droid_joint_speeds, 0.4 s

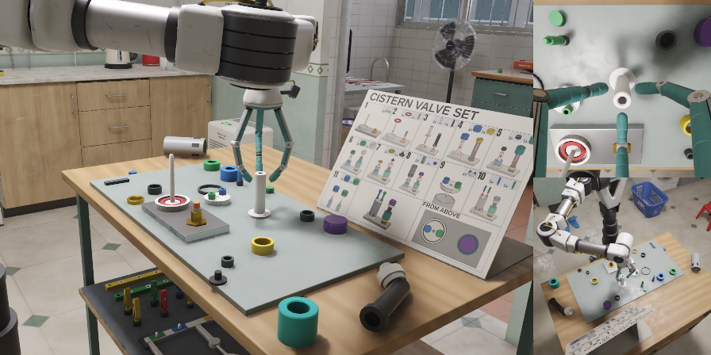R joints 82 58 -81 97 -96 91 -13, 520 -264 904, 0 0 -100, -61 -79 0, 42, tips 0 -27 199, 22 13 200, -24 14 199. Torso joints 345. Base. Camera -204 -1025 1240, 66 68 -31, 72 -69 3

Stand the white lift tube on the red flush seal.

[-0.01, 0.00, 0.00, 0.00, -0.01, -0.01, 0.00, 0.85, 0.000, 0.013, 0.000, -0.016, -0.010, 0.000, 0.013, -0.008, 0.000, 0.000, 0.000, 0.000, 0.000]
